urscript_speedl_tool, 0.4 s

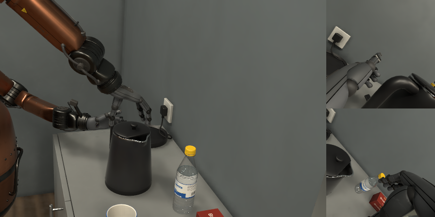R -54 422 884, 4 100 2, 94 -4 34, 80, tips 10 -8 103, 21 83 106, 2 87 107, -11 87 103. L -114 578 1140, 65 1 -76, -76 0 -65, 0, tips 54 -80 67, 20 -68 88, 4 -70 93, -11 -66 89. Camera 725, 4 39 92, 100 -9 0

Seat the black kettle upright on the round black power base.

speedl(in_tool([-0.107, -0.053, -0.008, 0.07, -0.01, 0.01]), a=5) # right
rq_move(0) # right
set_thumb([0.004, 0.000, 0.003]) # right
set_index([-0.004, 0.002, -0.001]) # right
set_middle([0.000, 0.000, 0.000]) # right
set_ring([0.000, 0.000, 0.000]) # right
speedl(in_tool([-0.010, 0.047, 0.077, 0.00, 0.00, 0.00]), a=5) # left
rq_move(255) # left
set_thumb([0.000, 0.000, 0.000]) # left
set_index([0.000, 0.000, 0.000]) # left
set_middle([0.000, 0.000, 0.000]) # left
set_ring([0.000, 0.000, 0.000]) # left
